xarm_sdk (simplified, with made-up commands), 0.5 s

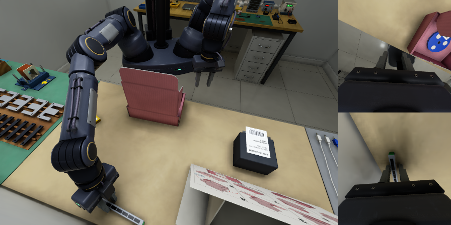R 755 -279 18, 29 9 -95, -80 57 -20, 24. L 392 120 142, 0 0 -100, -9 -100 0, 40. Base. Camera 870 -124 554, -63 13 -76, 18 98 2
right.set_servo_cartesian([754.9, -278.9, 17.8, -168.4, 13.7, -122.4])
right.set_gripper_position(183)
left.set_servo_cartesian([392.3, 119.7, 142.0, -179.9, -0.1, -5.1])
left.set_gripper_position(309)
base.move(0.0, 0.0, 0.0)

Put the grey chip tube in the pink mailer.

right.set_servo_cartesian([757.3, -281.3, 12.6, -167.4, 13.4, -122.1])
right.set_gripper_position(149)
left.set_servo_cartesian([392.6, 119.4, 141.9, -179.9, -0.1, -5.1])
base.move(0.1, 0.0, 0.0)
